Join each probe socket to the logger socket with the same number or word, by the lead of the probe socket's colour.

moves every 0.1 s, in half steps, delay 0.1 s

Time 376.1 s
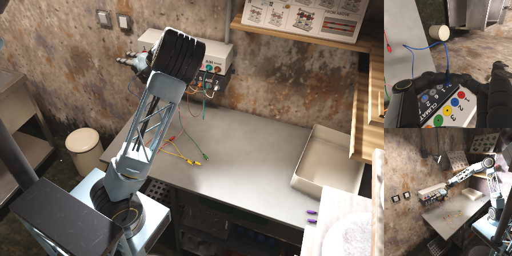C546 R435722550449571548441430540004t500484657i530608670m500512660r470606672e490612419

R492488535523480532500e616592528
R497494542520482529500e599594539
R514514568512488519500e568590559
R528530588506494510500e537578573
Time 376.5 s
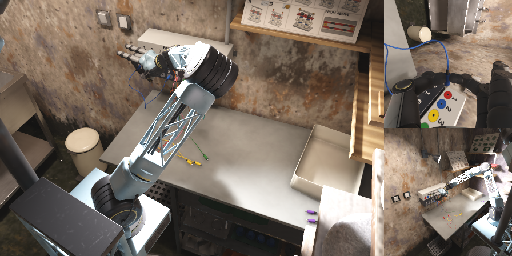C546 R434719559430552549452415521004t500484657i530608670m500512660r470606672e512629425

R530530589
R529520575
R523510553
R516506537
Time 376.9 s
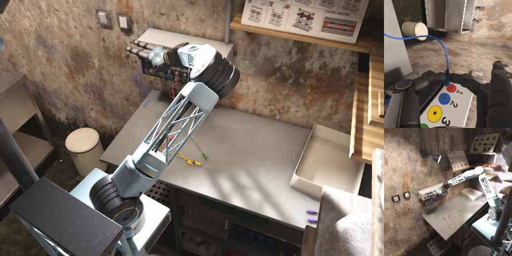C546 R440724576427549548454413519004t500484657i530608670m500512660r470606672e516642439

R507500519
hold
hold
hold
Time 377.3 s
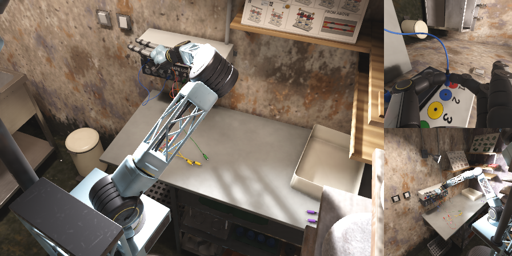C546 R442725579428549549454413519004t500484657i530608670m500512660r470606672e516644442

R508500514500502500500
R515500526498502501500
R514502531
R509504529
